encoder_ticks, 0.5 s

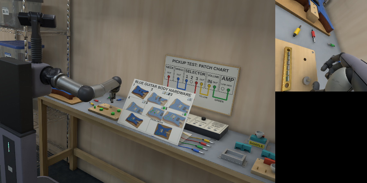R joints 122 102 60 111 -72 -64 -41, 399 -337 58, 1 0 -100, 69 73 1, 17, tips 14 19 91, 14 60 91, 5 37 62, -8 33 56. Torso joints 774. Base. Camera -936 -1417 655, 80 52 -28, 56 -82 8
3437,3211,2734,3307,1229,1315,1577,17,14,19,91,14,60,91,5,37,62,-8,33,56,774,0,0,2048

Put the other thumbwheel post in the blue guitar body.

3410,3200,2680,3294,1225,1384,1544,16,14,19,90,14,60,91,5,37,62,-8,33,56,774,0,0,2048
